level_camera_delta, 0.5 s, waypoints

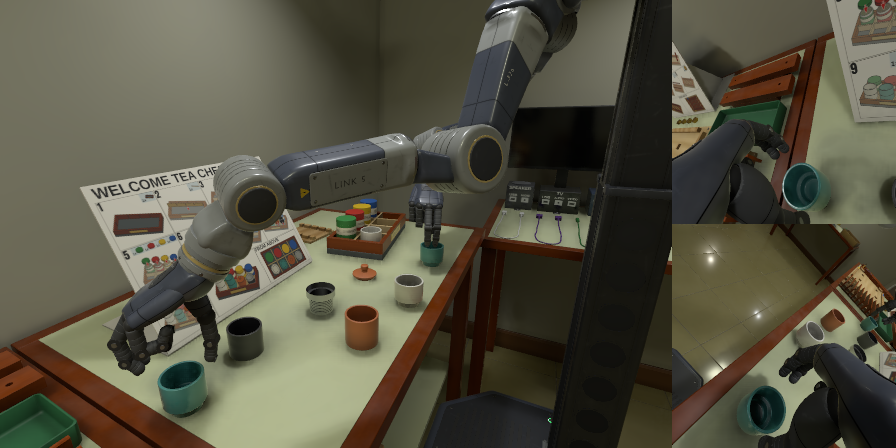R 224 291 815, 0 100 0, -26 0 -97, 69, tips 15 5 124, 23 88 125, 6 89 125, -10 40 66, -22 40 59. L -211 288 379, 0 100 0, 99 0 14, 69, tips 15 -5 124, 23 -88 126, 6 -89 126, -10 -40 66, -21 -39 60. Base. Camera 368, -1 30 95, 100 3 0

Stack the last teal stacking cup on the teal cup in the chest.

R502526502500500500482t501510500i500491500m500492500r500500501l501500499 L500500500501500500499t500500500i500500500m500500500r500500499l501499499 B500500500
